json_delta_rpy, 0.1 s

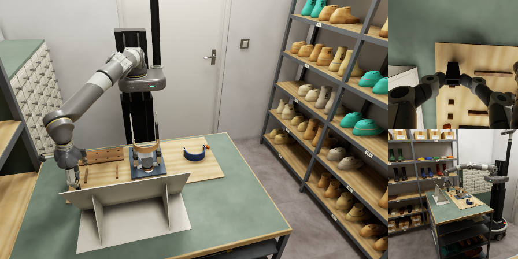R 737 -318 91, 0 0 -100, -100 1 0, 20, tips 0 -23 176, 30 105 171, 0 20 178, -30 105 172. Base. Camera 1594 -71 858, -80 25 -55, 27 96 4

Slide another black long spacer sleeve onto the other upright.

{"arm": {"position": {"x": -0.4, "y": 0.8, "z": 9.9}, "grip": 0.04, "index": {"index_x": 0.0, "index_y": -1.0, "index_z": 0.6}}}
